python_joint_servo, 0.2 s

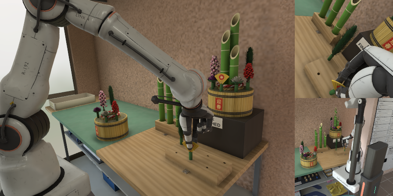R joints 48 18 112 38 50 -111, 512 -311 114, 0 1 -100, 97 23 0, 0, tips 22 53 177, 34 75 178, 9 73 178, -14 57 87, -30 57 79. Torso joints 496. Base. Camera -79 -586 461, 76 61 -23, 61 -79 -7
arm.servo_j([0.840, 0.322, 1.949, 0.669, 0.872, -1.937])
arm.gripper.move(0.000)
arm.move_thumb(0.022, 0.053, 0.177)
arm.move_index(0.034, 0.075, 0.178)
arm.move_middle(0.009, 0.073, 0.178)
arm.move_ring(-0.014, 0.057, 0.087)
arm.move_little(-0.030, 0.057, 0.079)
torso.move(0.496)
base.move(0.000, 0.000, 0.000)

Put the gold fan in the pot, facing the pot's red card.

arm.servo_j([0.841, 0.306, 1.942, 0.643, 0.892, -1.916])
arm.move_thumb(0.022, 0.061, 0.175)
arm.move_index(0.033, 0.071, 0.177)
arm.move_middle(0.009, 0.069, 0.177)
arm.move_ring(-0.014, 0.058, 0.085)
arm.move_little(-0.030, 0.058, 0.077)
